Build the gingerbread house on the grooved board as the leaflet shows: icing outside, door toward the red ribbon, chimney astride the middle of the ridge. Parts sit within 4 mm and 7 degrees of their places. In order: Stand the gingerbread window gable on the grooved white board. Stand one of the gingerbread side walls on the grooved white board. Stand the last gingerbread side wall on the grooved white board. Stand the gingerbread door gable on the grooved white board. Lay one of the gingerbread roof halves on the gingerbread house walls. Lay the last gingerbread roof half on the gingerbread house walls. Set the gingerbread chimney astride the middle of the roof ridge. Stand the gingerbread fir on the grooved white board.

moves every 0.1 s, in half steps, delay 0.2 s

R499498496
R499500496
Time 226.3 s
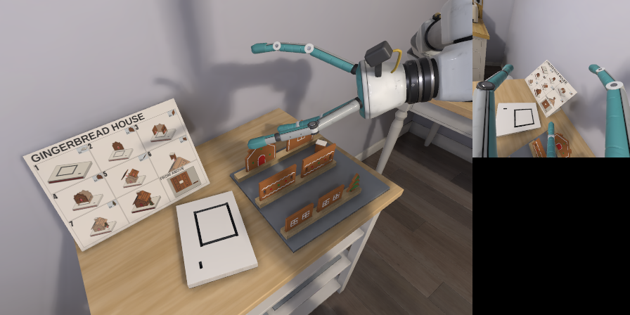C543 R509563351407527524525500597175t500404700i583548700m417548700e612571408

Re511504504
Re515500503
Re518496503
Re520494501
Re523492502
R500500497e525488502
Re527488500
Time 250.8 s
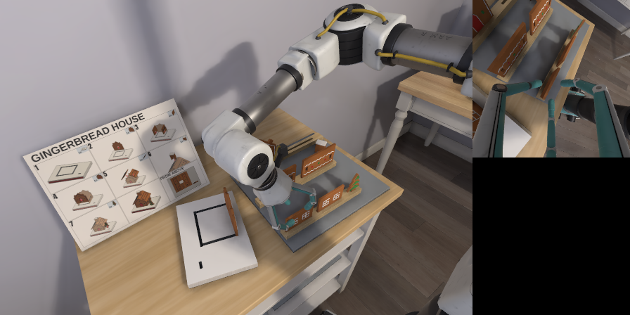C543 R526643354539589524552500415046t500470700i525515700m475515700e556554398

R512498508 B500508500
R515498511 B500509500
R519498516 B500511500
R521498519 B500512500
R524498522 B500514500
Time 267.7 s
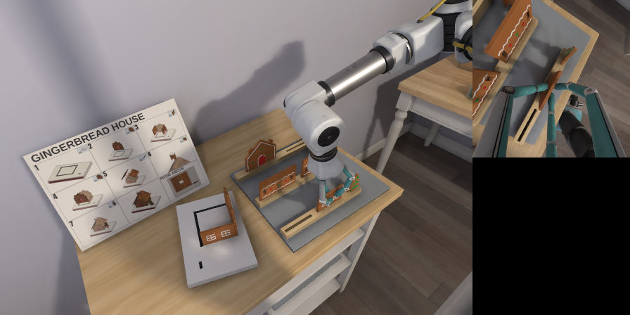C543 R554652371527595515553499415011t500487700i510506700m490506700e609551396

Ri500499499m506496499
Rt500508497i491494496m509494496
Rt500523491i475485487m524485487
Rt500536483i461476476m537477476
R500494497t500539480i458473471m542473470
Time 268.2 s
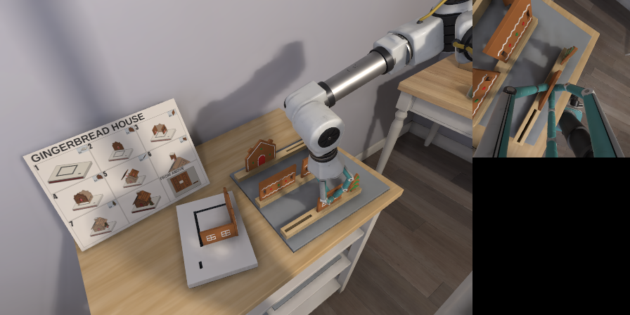C543 R554652371527595515553499415002t500489699i505504699m496504699e609551396

R500486497
R499476496t500536483i458473471m541472471
R499466496m542473471e511482498
R497464497
R500464497m542473470
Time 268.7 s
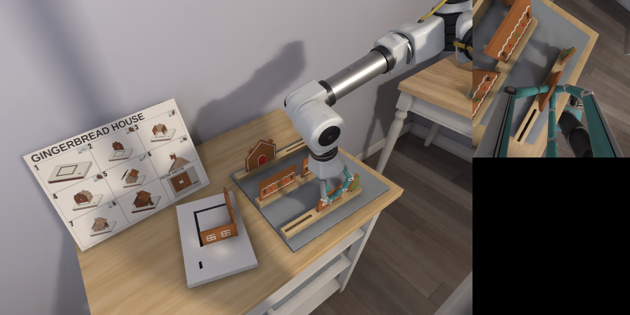C543 R554650371527595515553499415001t500491698i503505699m497505699e609550396

R500474497502500499500
hold
hold
hold
hold
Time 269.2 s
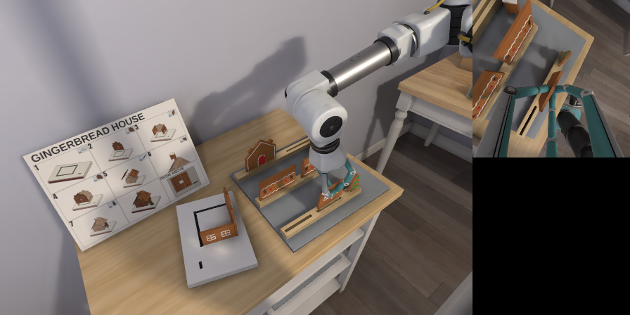C543 R554645371527595516553499415001t500491698i503505699m497505699e610547396

R499480496500486506500
R496462495501474513500
R493450495502462517500
R490446495503456519500
R486450496504454517500
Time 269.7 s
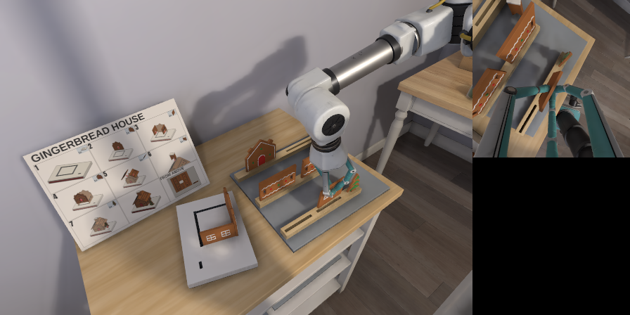C543 R554642371522596518559501419001t500491698i503505699m497505699e614546395

R480450496504452517500
R473452497506452516500
R469452495507450515500
R462454496510452515500e536484487
R456456496512452514500
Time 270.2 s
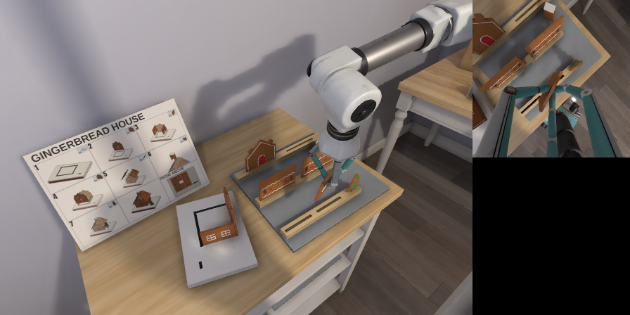C543 R549633371504597524581511442001t500491698i503505699m497505699e624543392

R452456497512452514500
R446458496512450511500
R441460499514450509500
R436462497515450508500
R429464498514452507500
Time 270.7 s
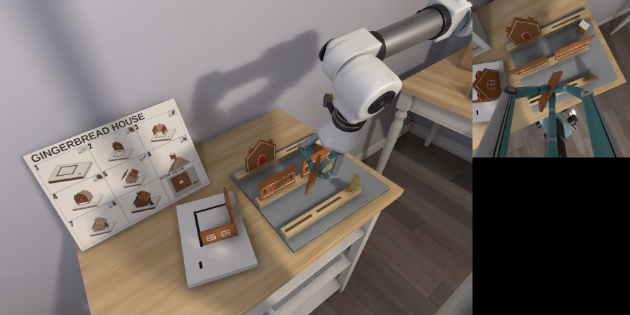C543 R539625372486594530594522473001t500491698i503505699m497505699e625540391

R426466498515452505500
R422468499514452504500e473482505
R418470500515450503500e464478505
R413472501516450500500
R412476499516450500500
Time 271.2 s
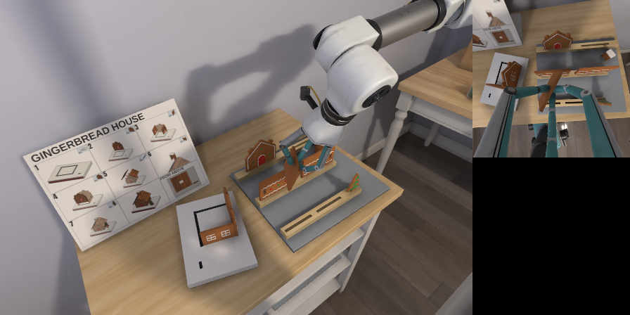C543 R524618372472591532596527507001t500491698i503505699m497505699e618536393

R411480501516450497500
R408482501515450495500
R408486501513450494500
R406488502512450492500
R409492502511450491500e440486501
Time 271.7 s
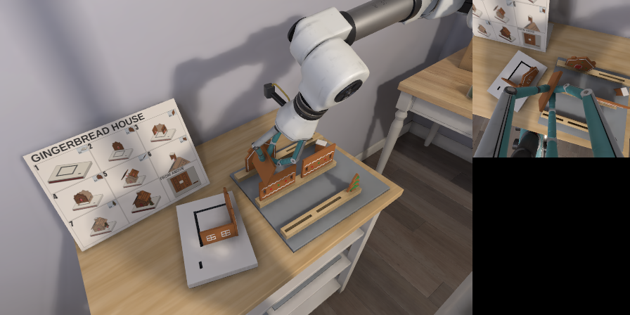C543 R506614373464588530588522542001t500491698i503505699m497505699e605532394

R410496504509450489500e440490501
R413500504508452488500
R416504504508452488500
R419508504505450488500
R423514503504450486500
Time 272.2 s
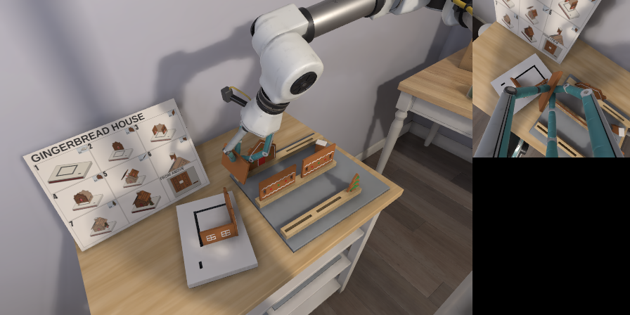C543 R488613374462589523570512570001t500491698i503505699m497505699e592530395

R427518505502450487500
R433522505501450486500
R439526506499450487500
R446530505498450486500
R451538505497450487500
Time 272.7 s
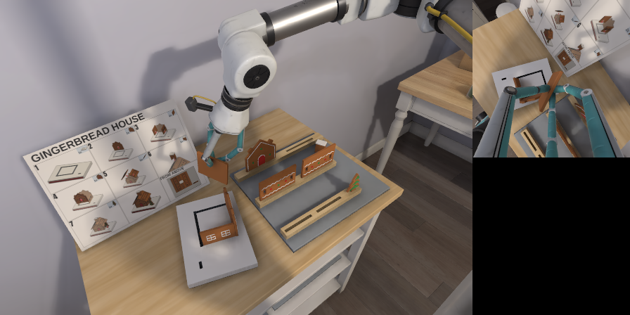C543 R473617374465593512544505590001t500491698i503505699m497505699e579533395

R457542505494452487500
R463548506492452488500
R470552508492450488500
R480560507491450489500
R485568507491450492500
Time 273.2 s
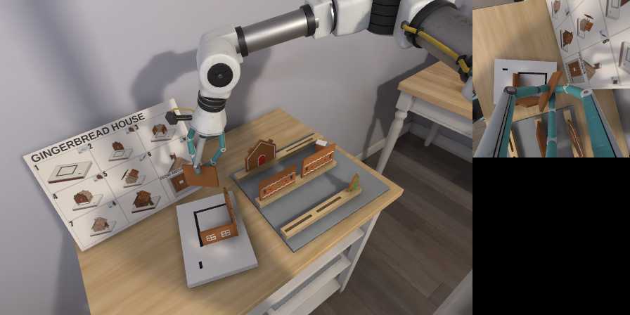C543 R465625375472596498512505599001t500491698i503505699m497505699e570542394

R494576508491454492500e472562495
R501580507489456494500e473562494
R507576505490466495500e479554494
R508562503495474497500
R507540502
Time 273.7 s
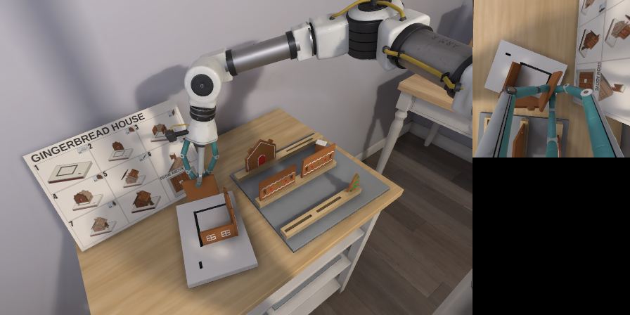C543 R463640376482597484481513597001t500491698i503505699m497505699e564553393

R504520499
R502506499500498500500
hold
hold
hold
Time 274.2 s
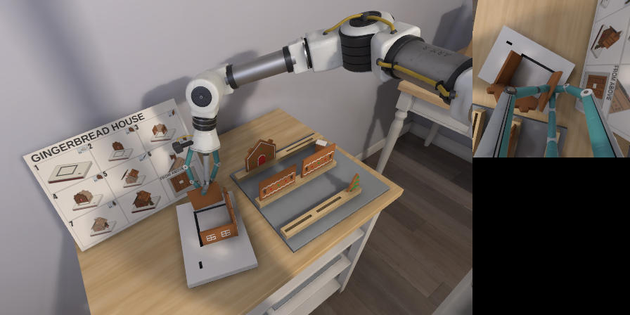C543 R464647377484597480472515595001t500491698i503505699m497505699e563556393

R500502494500500497500
R499508493
R499512493
R499512496
R502508499500502500500
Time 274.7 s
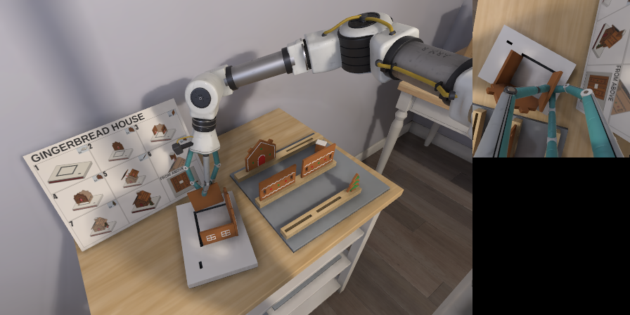C543 R464648376485597480473515595001t500491698i503505699m497505699e562557392

hold
R503502500500504500500
R502500499502506499500
R502500499503506500500
R500498497506506500500
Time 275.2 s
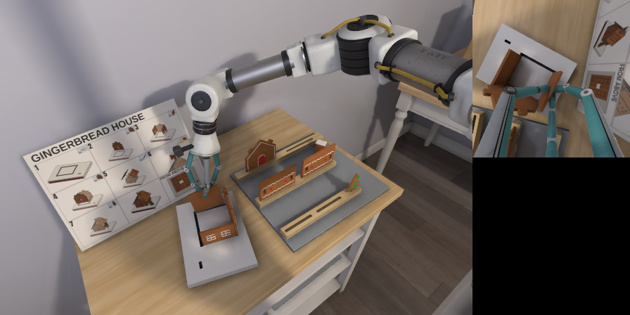C543 R465650377485597480474516595001t500491698i503505699m497505699e562558392

R502498490511502504500t500536482
R504498483518500506500
R504500478524496506500
R506502476527494506500t500535483
R504500480
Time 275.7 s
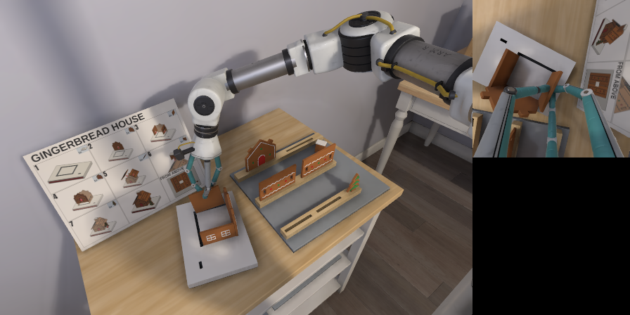C543 R465650376483598488476507597001t500492698i503505699m497505699e563555393

R502500487
hold
hold
hold
R505502496501498504500
R507506496502498509500
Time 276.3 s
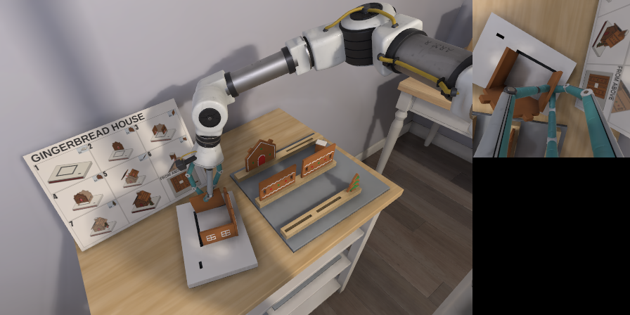C543 R465651374481598496474499596001t500492698i503505699m497505699e563553393

R513512497502498511500
R511512498499500514500
R513512499496500514500
R510510499496500514500
R509506498
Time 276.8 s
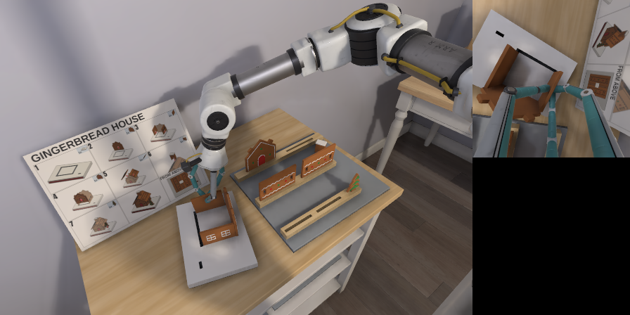C543 R467653374474596496473497596001t500492698i503505699m497505699e568554394

hold
hold
R500498497
hold
hold
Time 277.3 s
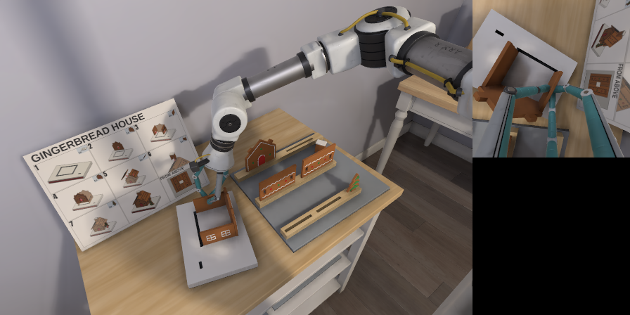C543 R467654375470595495473496596001t500492698i503505699m497505699e571556395

R500500497t500519493i477485488m523485488
Rt500501500i500500501m500500501
R500502497t500499500i501500500m499500500
Rt500499499i501500499m499500499
R500502497t500499499i501500499m499500499
Rt500498500i502501500m498501500
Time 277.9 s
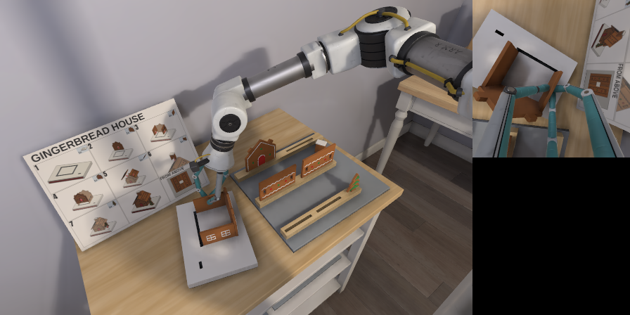C543 R467654375470595495473497596005t500489698i505506700m495506700e571556395

Rt500491501i509504500m490504500
Rt500490501i510503500m489504500
Rt500494501m492502500
Rt500501500
R502484499502498496500t500495500i506503500m494503500
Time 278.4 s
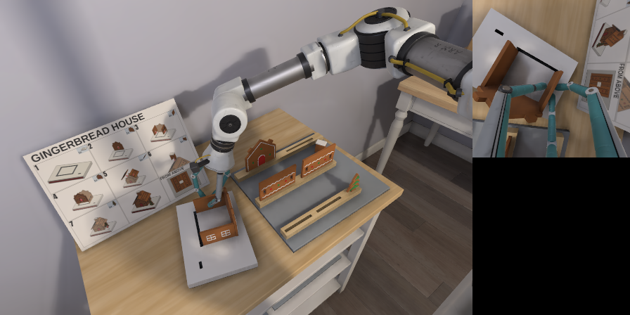C543 R467654375470595495473497596025t500479699i515510699m485510699e571556395

R505460503506496489500t500491500i509505500m491505500
R515430514511494480500
R526404530516490470500
R540392550518488463500e479420491
R552390566518486460500e484420490
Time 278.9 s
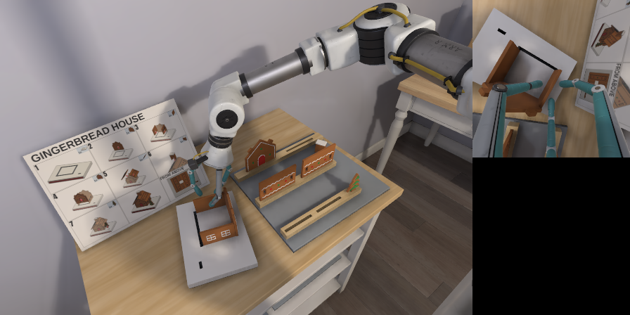C543 R470646377478598499470495595045t500471699i525515699m475515699e569550395

R564402582519486457500e485428489
R572416592517486456500
R578438599519486455500
R581458602517486453500
R577480598517486453500
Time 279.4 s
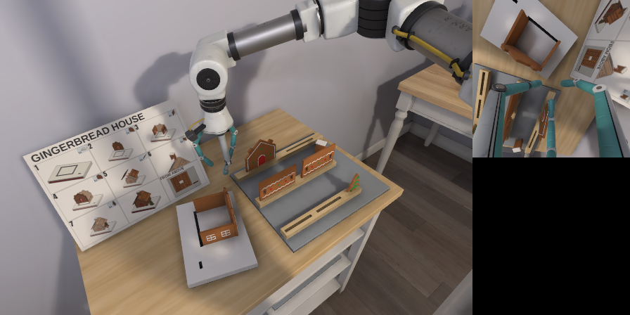C543 R482630392502600509460493591046t500470699i525515699m475515699e567536393

R572504586516486452500
R558522566514486456500
R545534546511488464500
R529532528507492475500
R516522512
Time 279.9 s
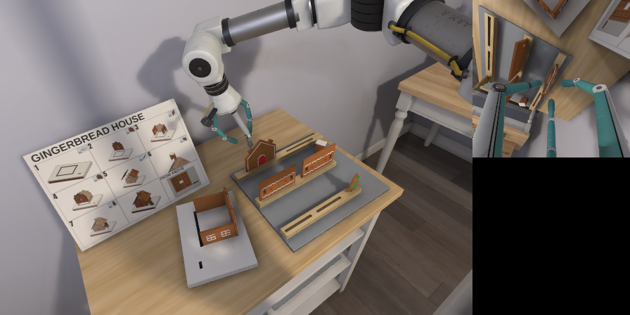C543 R498628411531593520450498586046t500470699i525515699m475515699e560535391

R507510502
R503502497503500497500
R500498497
hold
R500498497t500502500i499499500m502498500
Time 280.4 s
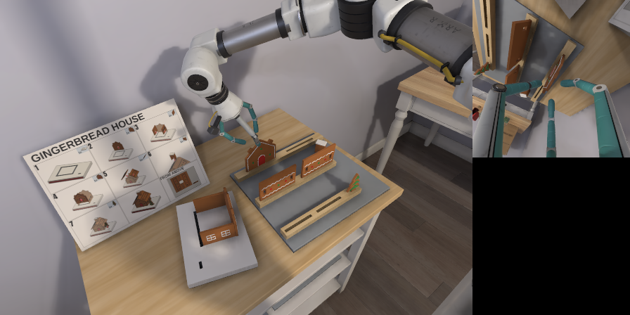C543 R501632413538589524448500585046t500470699i525515699m475515699e558537390

R504504499t500504500i497498500m504497500
R507514499
R511526504t500504500i497498500m504498500
R515536505t500504500i497498500m504498500
R517540507t500504500i497498500m504498500
